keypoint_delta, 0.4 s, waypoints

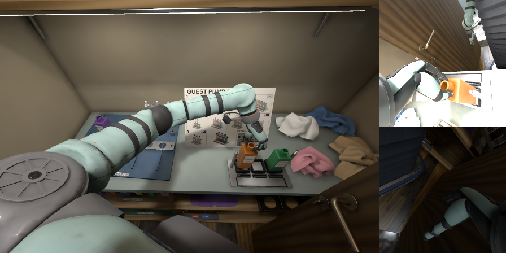R 296 871 -213, -1 85 -53, 35 50 79, 81, tips 13 -10 103, 18 89 104, 3 90 105. L 229 483 332, 0 100 2, -70 -1 72, 19, tips 13 -20 105, 18 -51 105, 4 -52 105. Base. Head 27 46. Camera 1484, -1 74 67, 100 2 0

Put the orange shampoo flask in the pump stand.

R500500500t500500500m500500500 L500512499510500490489500512t501485496i499510497m500505499 B500500500
